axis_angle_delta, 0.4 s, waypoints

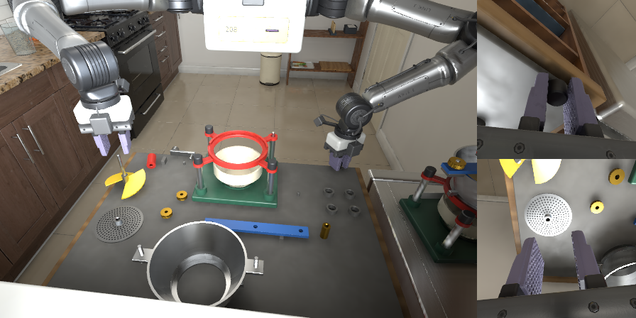R 530 -257 198, 0 0 -100, -26 97 0, 34. L 307 280 26, 0 -1 -100, -50 87 0, 20. Base. Camera 1001 64 549, -79 -9 -61, -12 99 0

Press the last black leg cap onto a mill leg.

right position: 1.2 1.2 -0.7; rotation: 0.47 -0.05 -0.88 4.6; gripper: 2.8
left position: 0.1 -0.5 2.3; gripper: 0.0
base: 0.0 0.0 0.0
